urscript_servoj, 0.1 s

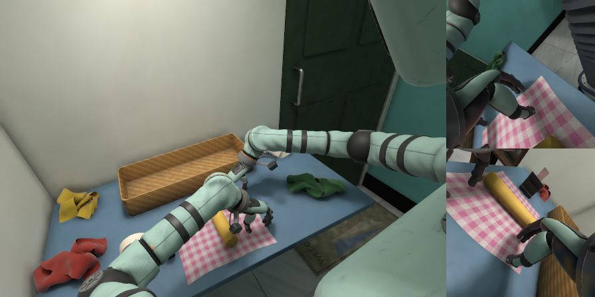R joints 67 34 -53 75 108 -73 -22, 555 -32 804, 0 0 -100, 9 100 0, 40, tips 13 13 105, 17 65 105, 3 65 105. L joints 62 37 -59 106 96 -72 -4, 410 -13 807, 0 0 -100, 9 100 0, 40, tips 13 -13 104, 18 -66 105, 4 -66 105. Torso joints 197. Base. Camera 64 246 1370, 74 -37 -56, -49 -87 -8
servoj([1.1734, 0.5849, -0.9262, 1.3105, 1.8807, -1.2767, -0.3881]) # right
rq_move(130) # right
set_thumb([0.013, 0.013, 0.105]) # right
set_index([0.017, 0.065, 0.105]) # right
set_middle([0.003, 0.065, 0.105]) # right
servoj([1.0757, 0.6505, -1.0362, 1.8583, 1.6769, -1.2536, -0.0703]) # left
rq_move(127) # left
set_thumb([0.013, -0.013, 0.104]) # left
set_index([0.018, -0.066, 0.105]) # left
set_middle([0.004, -0.066, 0.105]) # left
set_torso([0.197])
set_base([0.000, 0.000, 0.0000])

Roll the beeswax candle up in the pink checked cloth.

servoj([1.1690, 0.5800, -0.9266, 1.3036, 1.8766, -1.2726, -0.3955]) # right
rq_move(129) # right
servoj([1.0670, 0.6468, -1.0389, 1.8513, 1.6691, -1.2478, -0.0802]) # left
rq_move(126) # left
set_middle([0.003, -0.066, 0.105]) # left
set_base([0.000, 0.000, 0.0004])
